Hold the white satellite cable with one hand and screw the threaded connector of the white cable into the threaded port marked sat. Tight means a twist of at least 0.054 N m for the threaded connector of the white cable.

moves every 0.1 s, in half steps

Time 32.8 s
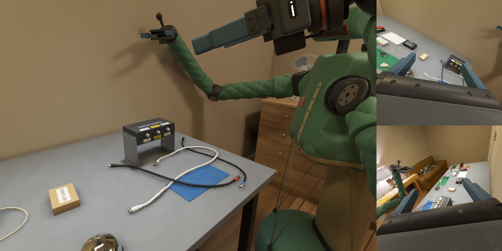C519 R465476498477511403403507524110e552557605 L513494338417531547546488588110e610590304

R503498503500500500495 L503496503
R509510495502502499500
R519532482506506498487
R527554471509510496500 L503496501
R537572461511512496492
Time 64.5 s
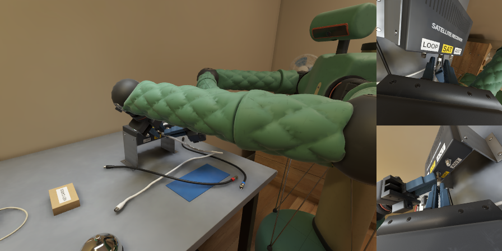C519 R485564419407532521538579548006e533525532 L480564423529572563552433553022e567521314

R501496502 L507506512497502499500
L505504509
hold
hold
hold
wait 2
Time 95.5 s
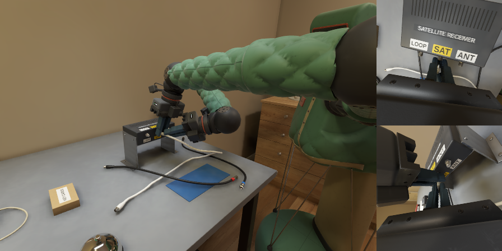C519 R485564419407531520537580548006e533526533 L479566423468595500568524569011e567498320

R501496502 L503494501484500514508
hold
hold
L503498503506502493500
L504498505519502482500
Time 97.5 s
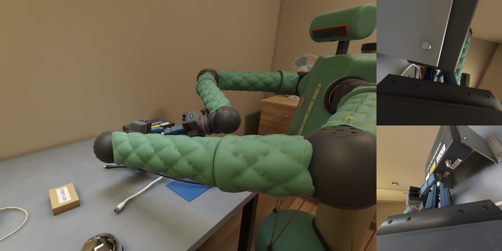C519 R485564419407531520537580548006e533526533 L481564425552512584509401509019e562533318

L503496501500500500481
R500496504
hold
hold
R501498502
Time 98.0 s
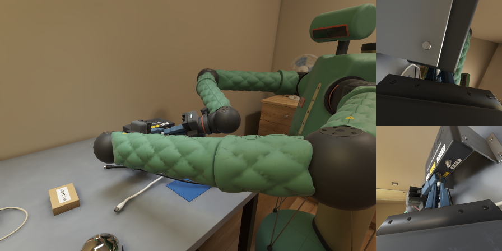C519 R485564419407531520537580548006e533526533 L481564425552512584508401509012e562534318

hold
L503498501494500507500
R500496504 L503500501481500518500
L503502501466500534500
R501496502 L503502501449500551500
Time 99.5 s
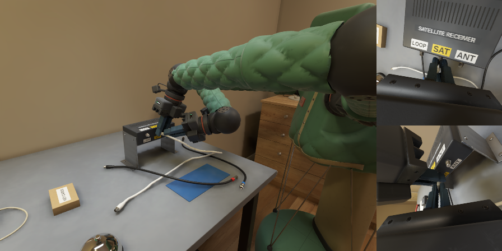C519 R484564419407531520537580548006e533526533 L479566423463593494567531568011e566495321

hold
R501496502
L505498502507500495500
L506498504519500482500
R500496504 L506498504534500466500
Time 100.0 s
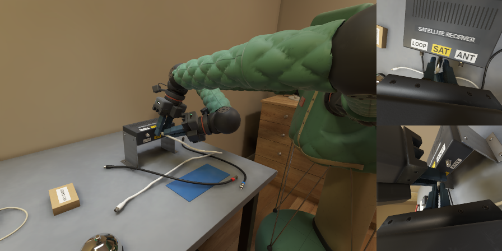C519 R485564419407531520537580548006e533526533 L479566423467594499568525569019e567496320

L506500504551500449500
L506498504562500438500
L507496506570500431500e488568492
L507494506570500431500
L507492506570500431500
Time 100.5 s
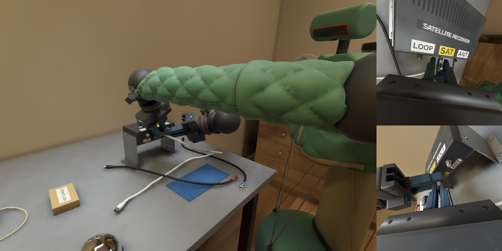C519 R484564419407531520537580548006e533526533 L480566424520584551560449561019e567511316

L507492506569500434500
L505492507569500434500
R501496504 L504492505566500437500e468584523
L504494505553500448500
L503492503536500465481
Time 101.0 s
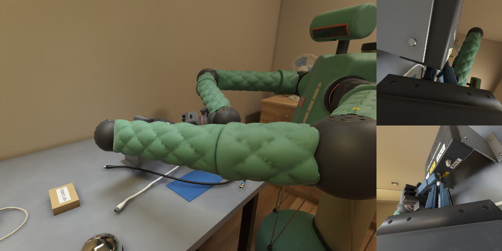C519 R484564419407531520537580548006e533526533 L481565425551522583516403516019e562530318

L505494502517500483500
hold
hold
L505498502496502506500
L505500502483502517500
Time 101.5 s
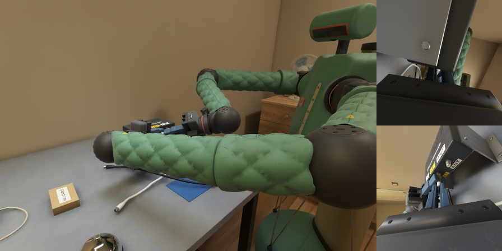C519 R485564419407531520537580548006e533526533 L481564425552514584510401510012e562533318

L505502502466500534500
L503502501447500552500e504440499
L502504499437502560500
L502504499433502566500
L499504498433502566500e510428503
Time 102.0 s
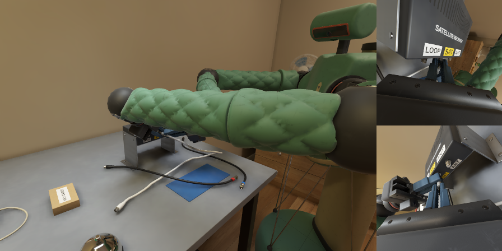C519 R485564419407531520537580548006e533526533 L480566424531571563551432552011e566516316

L499502498433502566500
L499502498431502566500
L499500498433502566500e497436520
L499498498440502561500
R500496504 L499496498454502547500
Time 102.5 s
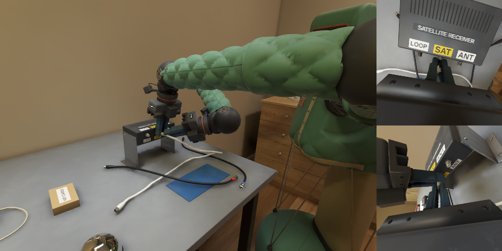C519 R485564419407531520537580548006e533526533 L479566423475597507570513571011e568497319

L500496500469502531500
R501496502 L503496501484500514500
L503496501495500504500
hold
hold
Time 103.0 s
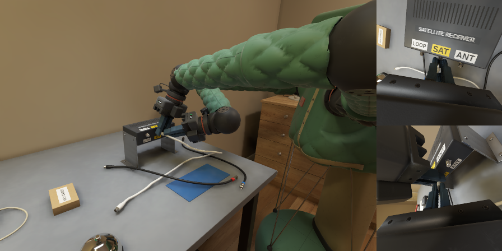C519 R484564419407531520537580548006e533526533 L479566423462592494567532567011e566494321

hold
hold
hold
L503496503
L503496501
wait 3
L503496501500500500510
L503496501500500500508
hold
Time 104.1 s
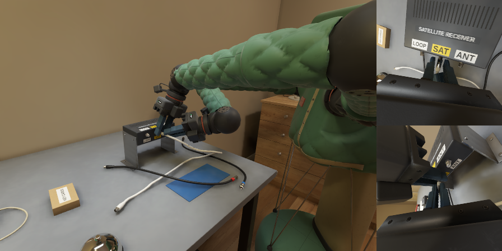C519 R485564419407531520537580548006e533526533 L479566423462592494567532567021e566494321

hold
L503498503502500499500
L503498503513500489500
L503498503526500473500
L505498502543500456500
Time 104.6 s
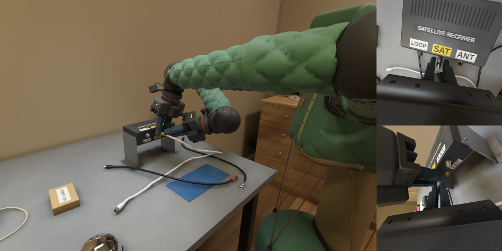C519 R485564419407531520537580548006e533526533 L480566423475597507570513570019e567497319

L506498504559500442500
L507498506567500434500
L505496507570500431500e485572495
L505494507571500433500e476574505
R500496504 L505490509569500434500
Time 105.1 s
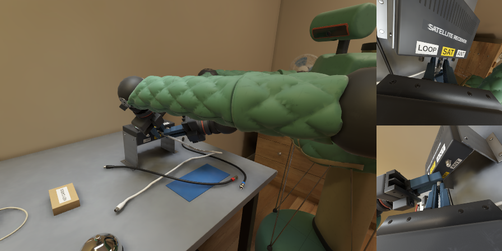C519 R484564419407531520537580548006e533526533 L480566424529573561553434554019e567513316

L507492506570500431500
L506492504569500434500
L503494503558500444500
R501496502 L503494503542500459481e477556519
L506494504525500476500
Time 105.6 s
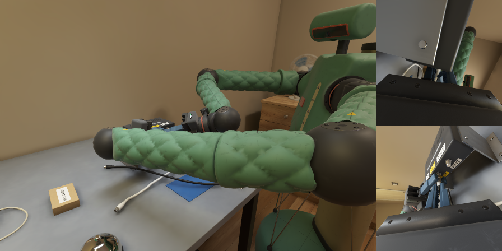C519 R484564419407531520537580548006e533526533 L481564425552515584510401511012e562531318

R501496504
hold
L503498501499500503500
L503500503488500513500
L503500503472500528500
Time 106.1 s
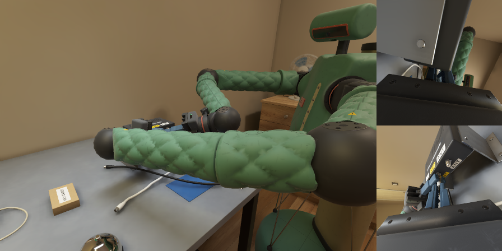C519 R484564419407531520537580548006e533526533 L481565425551521584515402515011e562532318

L503502501452500543500
L502504499438500557500
L499504498435502565500e512422498
L499502498435502565500
R500498504 L499502498435502565500
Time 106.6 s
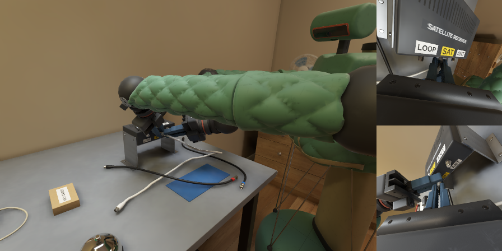C519 R485564419407531520537580548006e533526533 L480566424519584551560449561011e567512316

L499500498435502565500
R499496503 L499498496435502565500
L499498498436502562500e492440524
L499496498447500552500
L500494500461502538510
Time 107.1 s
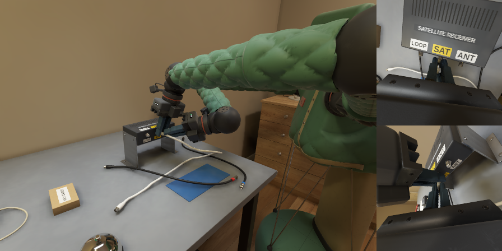C519 R484564419407531520537580548006e533526533 L479566423467594498568525569011e567495320

L503494501480502520508
hold
hold
R501496504 L503496503503500497500
L504496505512500487500
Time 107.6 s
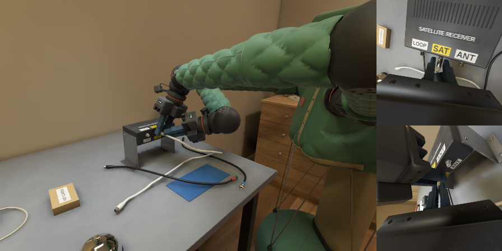C519 R484564419407531520537580548006e533526533 L479566423463593495567531567019e567494321

L504498505526500473500
L505500502545500455500e506540481
L506500504560500439500
L506494504569500434500
L505496509571500433500
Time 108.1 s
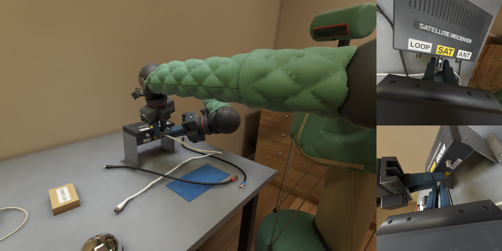C519 R484564419407531520537580548006e533526533 L480566424509591540566465566019e568504316

R500496504 L505494507570500431500
L505492507570500431500
L507492506571500433500e470582516
L507492506569500434500
R501496504 L504492505558500444500
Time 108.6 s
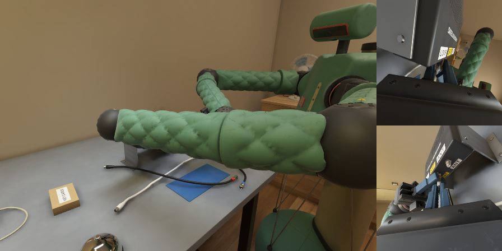C519 R484564419407531520537580548006e533526533 L481565425549533581524406524019e563524317

L503494503544500458500
L503494501525500476500
hold
hold
hold
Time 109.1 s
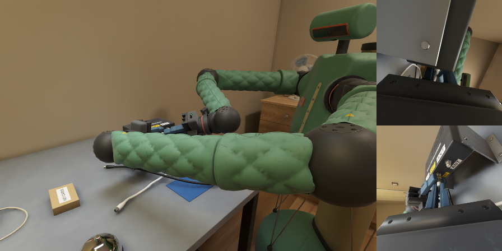C519 R485564419407531520537580548006e533526533 L481564425552512584509401509019e562532318

hold
hold
L503498503
L505498502500500500481
hold
L503496503
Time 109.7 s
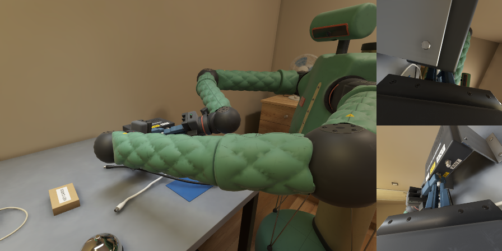C519 R485564419407531520537580548006e533526533 L481564425552512584509401509012e562533318

hold
L501498504497500503500
L501500502486500514500
L501500502470500528500
L501502502453500545500e506442498
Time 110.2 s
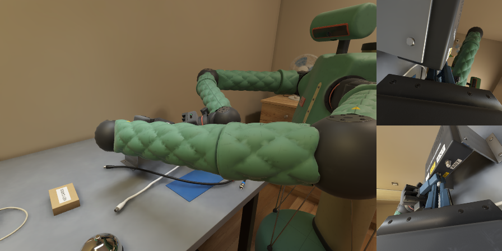C519 R485564419407531520537580548006e533526533 L481565425549532581523406524011e562529318

L500504500439500559500
L500504500433500566500
L499502498433500568500
L497500499433502568500e512428504
R499496503 L497498499437502564500
